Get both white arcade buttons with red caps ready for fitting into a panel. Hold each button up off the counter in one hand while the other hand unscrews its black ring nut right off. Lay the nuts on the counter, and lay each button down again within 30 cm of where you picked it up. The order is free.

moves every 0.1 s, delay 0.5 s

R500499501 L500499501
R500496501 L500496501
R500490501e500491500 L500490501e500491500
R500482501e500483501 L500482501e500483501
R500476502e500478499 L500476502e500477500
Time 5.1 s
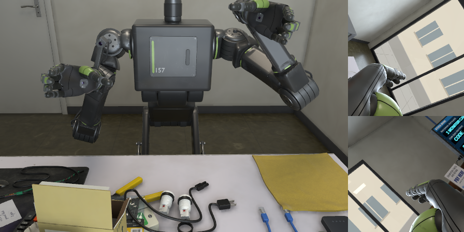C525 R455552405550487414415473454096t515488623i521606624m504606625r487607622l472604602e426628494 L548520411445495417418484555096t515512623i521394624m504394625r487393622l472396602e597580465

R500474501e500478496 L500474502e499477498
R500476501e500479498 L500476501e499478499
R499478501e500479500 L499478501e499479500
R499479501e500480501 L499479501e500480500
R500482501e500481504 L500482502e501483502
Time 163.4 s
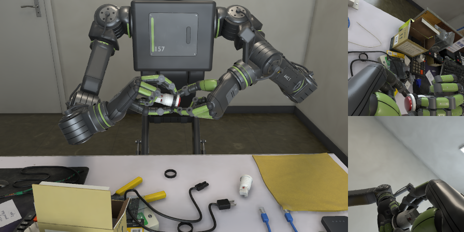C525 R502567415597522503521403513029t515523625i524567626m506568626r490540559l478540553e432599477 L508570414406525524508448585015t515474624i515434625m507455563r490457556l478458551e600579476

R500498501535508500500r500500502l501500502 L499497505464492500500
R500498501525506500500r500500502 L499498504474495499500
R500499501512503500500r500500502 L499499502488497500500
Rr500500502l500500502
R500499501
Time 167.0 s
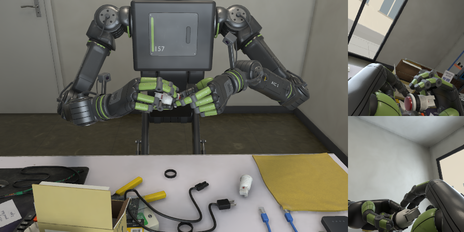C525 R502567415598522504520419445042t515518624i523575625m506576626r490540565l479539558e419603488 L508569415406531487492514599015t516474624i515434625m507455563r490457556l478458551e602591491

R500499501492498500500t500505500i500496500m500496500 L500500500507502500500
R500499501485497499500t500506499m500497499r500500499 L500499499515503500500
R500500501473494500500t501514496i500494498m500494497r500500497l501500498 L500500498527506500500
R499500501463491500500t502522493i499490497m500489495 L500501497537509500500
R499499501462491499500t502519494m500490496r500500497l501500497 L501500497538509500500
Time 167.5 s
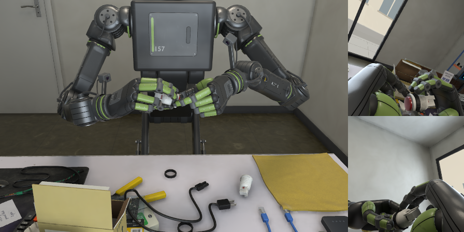C525 R502567415597522504521418446032t515523625i523570625m506570626r490540566l478539559e419603488 L507569415405530489492513599015t516474624i515434625m507455563r490457556l478458551e602591490

R499499502467492498500t502520495i499490498m500489497r500500497e519488477 L501500499533507500500
R499498502481495499500m500490497l500500498 L500499500519504500500
Rt502519495r500500497l500500498 L500499501506502500500t501476493i504524491
R499499503499500501500t502517495i499493498m500492497l500501498
R499499502t501513497i499495499m500494498r500500497l500501498
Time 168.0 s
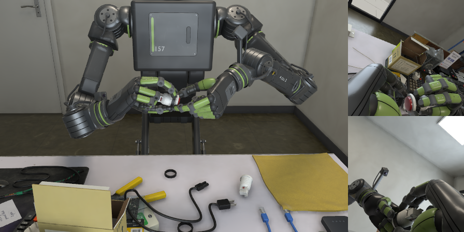C525 R502568415597523503523403497026t515526624i524568625m506567625r490540563l479539557e430601480 L507570414405527516504461592015t516475624i516434625m507455563r490457556l478458551e602580479

Rt501509498i499496499m500496499
R500499500501500500500t500503500i500498500m500498500r500500501l500499500 L501499500
R500499501503501500500t500499500i500501500m500501500l500499501 L501499501497499500500
R500499501508502500500t500497500i500503500m500503500 L500498501492498500500t504476492
R499499501515503500500t500496500i500505500m500505500 L500498502485496499500e508503509
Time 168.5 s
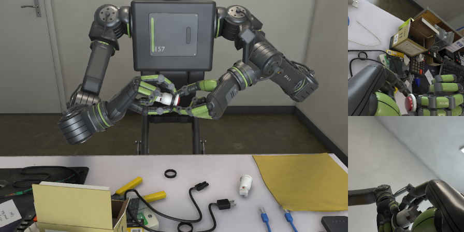C525 R501567416597522503522403515026t515526624i524568625m506567625r491540559l479540554e433599477 L507570415406523524508446584015t514475624i518434625m507455563r490457556l478458551e601578476

R499499501527506501500t500494500i500506500m500507500r500500502l500500502 L500498503473494499500
R500498501537509501500t500496500m500505500l500500503 L500498505463492500500
R500498501538509501500r500500502l500500503e476507523 L499497506461491500500
R500498501532508500500r500500502l500500503 L499497505467492500500t505476492i501524491
R500498501519505500500 L499498503481496500500
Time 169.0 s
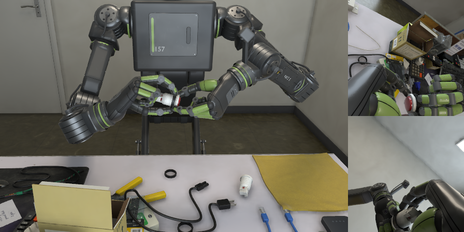C525 R501567415597522504522402501034t515522625i524571625m506571626r491540560l478539554e431601479 L508570414405527518505457590015t515475624i518434625m507455563r490457556l478458551e602579478

Rr500500502 L499500501493499500500
R500499500r499500502l501500501
hold
Rt500506500i500495500m500494500r500500502
R500499502499500500500 L500499501501501500500t500476492
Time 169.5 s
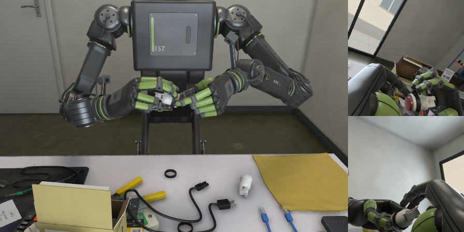C525 R502567415597522504521419445042t515518625i524575625m506576626r491540563l478539558e419603488 L508569415406531488492514599015t517475624i515434625m507455563r490457556l478458551e604589490

R500500501497499500500t500505500i500495500m500494500 L500499501503503500500
R499500501492498500500t500501500i500499500m500499500 L500499500508504500500
R499499501485497499500t501507498i499496499m500496498r500500499l500500499 L500499499515504500500
R500500501473494499500t501517496i499492498m500492497r500500497l500500498 L500500497527506500500
R500499501462491499500t502525492i498487496m500487495l500500497 L500501497538508500500
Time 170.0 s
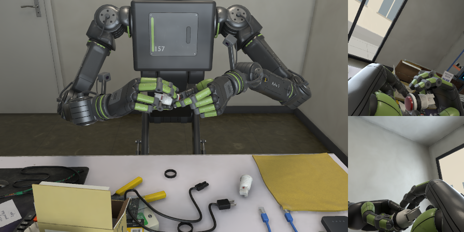C525 R502567415597522503520419445034t515522625i524571625m506571626r490540566l479539559e419603489 L508569415405530488493515599015t519475624i515434625m507455563r490457556l478458551e604589490

R499499502461491499500r500500497 L501501498539509500500
R499499502467492499500i499489497r500500497l501501498 L500500499533508500500t499476492
R499498503480495500500t503522493m499490496r500500497l501501498 L500499500519505500500
R499498503493498500500t503520494i499490498m499490497r500500497l501501498 L501499501507502500500
Rt503519495i499491498m500491497r500500497l500500498
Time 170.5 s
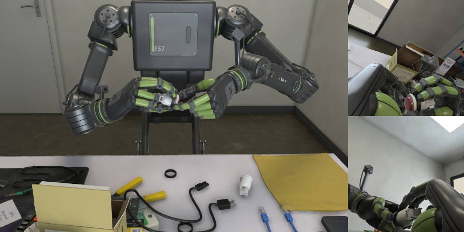C525 R501568415597522503523404483026t514526624i524568625m506568625r490540564l479539557e428603483 L507570414405529511503475597015t518475624i515434625m507455563r490457556l478458551e605579482

Rt502517495i499492498m500492497l500500498
Rt501512497i499494499m500495498
R499499500501500500500t500504499i500498499m500498499r500500501l500500501 L500499499499499499500
R499499501503501500500t500499500i500501500m500501500 L500499500497499499500
R499498501508502500500t500497500i500503500m500503500e500505506 L500499501492498500500
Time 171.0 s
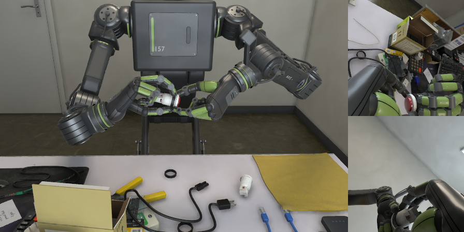C525 R501568416597522503521404516026t515526624i524568625m506567625r491540559l479540554e432599476 L507570415406521527511445583015t516475624i515434625m507455563r490457556l478458551e602575476

R499498501515503501500t501496500i500505500m500505500 L501499502484496500500
R500499501528506501500t501494500i500506500m500506500r500500502l500500502 L500498503472493500500
R500499500539509501500 L500497504461491499500
R500498501539510501500t500498500r500500502 L499497506460492499500
R500498501533508501500r500500502l500500502e473500516 L499497506466493500500
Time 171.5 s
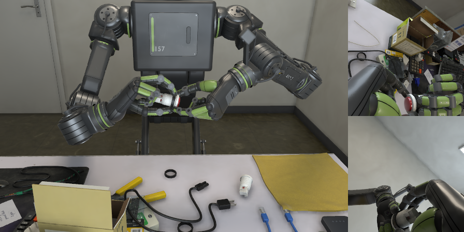C525 R501568415598522503521403510031t514523624i524569625m506569625r491540560l479540554e432600478 L507570414406524524509450586015t515475624i515434625m507455563r490457556l478458551e603576477

R500499500520505500500 L499498503480495500500
Rr499500502l500500502
Rr499500502 L500499500499500501500
hold
Rr500500502l500499501
